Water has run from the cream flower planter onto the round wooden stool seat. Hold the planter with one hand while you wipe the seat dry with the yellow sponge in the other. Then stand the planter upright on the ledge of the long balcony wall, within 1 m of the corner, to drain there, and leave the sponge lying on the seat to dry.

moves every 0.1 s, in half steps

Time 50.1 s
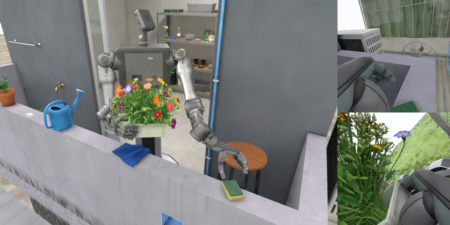C526 R458647512599510488488499401089t518495648i524607651m505598650r485602645l467607630e396692614 L576679459521586454402516485089t518498648i525391649m505391649r485390645l467389628e537645567

R500544502e496554487 L498542502e499548494
R500530502e496540487 L499530504e499536494
hold
Rr500502500l499492502
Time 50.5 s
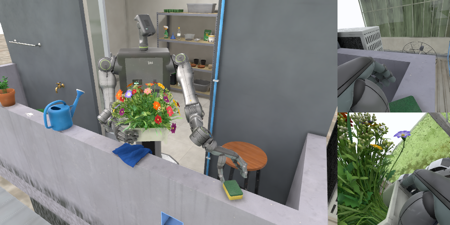C526 R458651512599510488488499401089t518495648i524607651m505598650r486601645l467607630e396699613 L576684459521586454402516485089t518498648i525391649m505391649r485390645l467389628e537652566

R497500504
hold
Rr500497500
Ri502490501r500495500
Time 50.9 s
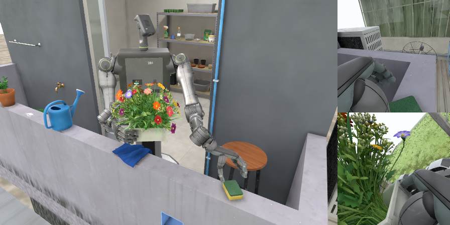C526 R458652512599510488488499401089t518495648i524607651m505598650r486601645l467606630e396700613 L576684459521586454402516485089t518498648i525391649m505391649r485390645l467389628e537652566

hold
Rr500503500 L498502502
L498518500502498500500
L496536499502498502500
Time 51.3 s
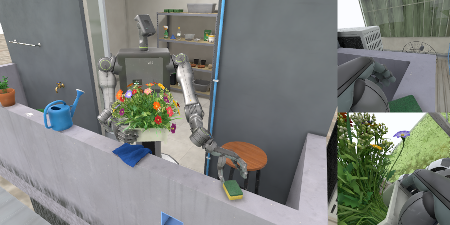C526 R458652512599510488488499401089t518495648i525607651m505598650r485602645l467606630e396700613 L576686459521587455402516485089t518498648i525391649m505391649r485390645l467389628e537652566

Ri501491501r500499500 L496552499
Rr500495500 L498560502502498502500
L500560502
Rr500502500 L499552504
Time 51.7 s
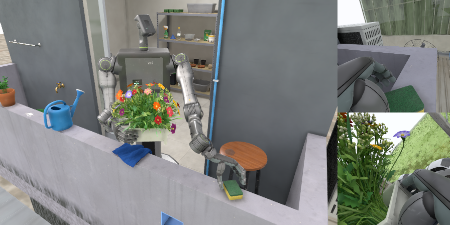C526 R458652512599510488488499401089t518495648i525607651m505598650r485599645l467606630e396700613 L576695458520587456402515484089t518498648i525391649m505391649r485390645l467389628e535651565

L499534504
hold
Rr500499500l498492502 L499504504
Rr500496500 Lt500496500i500501500m500502500r500503500l500502501
